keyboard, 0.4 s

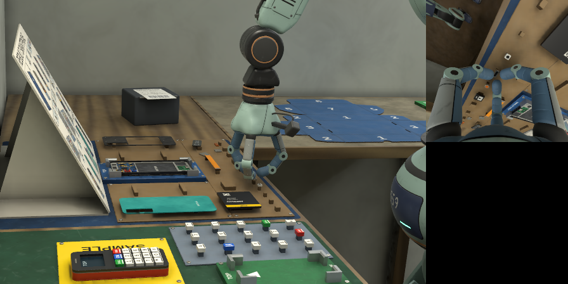R 100 420 1303, 1 100 0, -97 1 -23, 14, tips 0 -15 132, 13 7 132, -13 7 132. Base. Camera 435, 1 26 96, 100 -6 0

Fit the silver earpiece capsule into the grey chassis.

> f4
